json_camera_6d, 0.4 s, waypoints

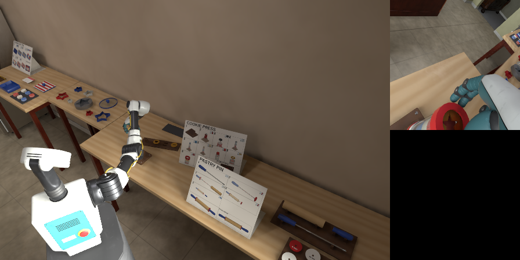R -406 10 1810, 6 76 65, -97 -9 21, 64, tips 15 7 124, 24 86 125, 7 87 125, -10 40 66, -22 40 59. Base. Camera 1380, -6 -76 -64
{"arm": {"position": [-0.406, 0.010, 1.810], "rotation": [-0.215, 0.642, -0.736, -0.974, -0.091, 0.206], "gripper": 0.064, "thumb": [0.015, 0.007, 0.124], "index": [0.024, 0.086, 0.125], "middle": [0.007, 0.087, 0.125], "ring": [-0.010, 0.040, 0.066], "little": [-0.022, 0.040, 0.059]}, "base": [0.000, 0.000, 0.000]}

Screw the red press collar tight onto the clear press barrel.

{"arm": {"position": [-0.406, 0.010, 1.811], "rotation": [-0.229, 0.639, -0.735, -0.971, -0.101, 0.216], "gripper": 0.040, "thumb": [0.015, 0.017, 0.124], "index": [0.024, 0.078, 0.125], "middle": [0.007, 0.079, 0.125], "ring": [-0.010, 0.040, 0.065], "little": [-0.022, 0.040, 0.059]}, "base": [0.000, 0.000, 0.001]}
